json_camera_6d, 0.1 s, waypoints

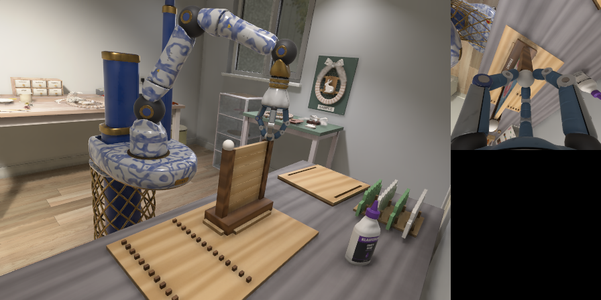R 146 -51 839, -11 94 32, 72 29 -63, 28, tips 0 -22 146, 19 11 146, -19 11 146. Base. Camera 1277, 11 -94 -31
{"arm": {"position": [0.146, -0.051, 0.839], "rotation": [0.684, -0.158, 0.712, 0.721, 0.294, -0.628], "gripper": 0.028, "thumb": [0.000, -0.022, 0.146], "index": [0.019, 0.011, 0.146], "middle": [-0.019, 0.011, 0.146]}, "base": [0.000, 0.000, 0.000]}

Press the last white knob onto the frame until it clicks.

{"arm": {"position": [0.145, -0.056, 0.838], "rotation": [0.690, -0.148, 0.708, 0.715, 0.292, -0.635], "gripper": 0.012, "thumb": [0.000, -0.020, 0.145], "index": [0.015, 0.008, 0.144], "middle": [-0.016, 0.009, 0.145]}, "base": [0.000, 0.000, 0.000]}
